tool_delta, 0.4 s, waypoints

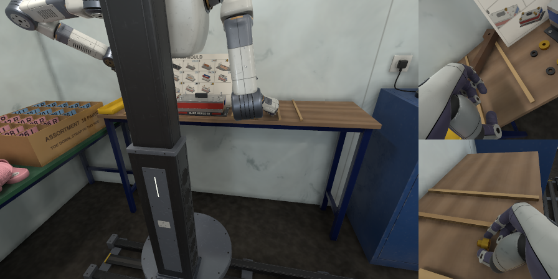R 305 395 1088, 16 73 66, 97 0 -24, 7, tips 15 31 124, 15 63 125, 7 44 71, -10 40 63, -21 40 56. L -412 284 1144, 0 100 0, -21 0 -98, 18, tips 17 -24 106, 17 -70 107, 6 -44 74, -10 -40 66, -21 -39 60. Base. Camera 1234, -2 45 89, 100 5 0

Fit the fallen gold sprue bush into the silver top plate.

R517493481500496492493t501508498i501493498m500500496r500500496l500500497 L500500500500500500499t500500500i500500500m500500499r499500500l500500500 B500500500
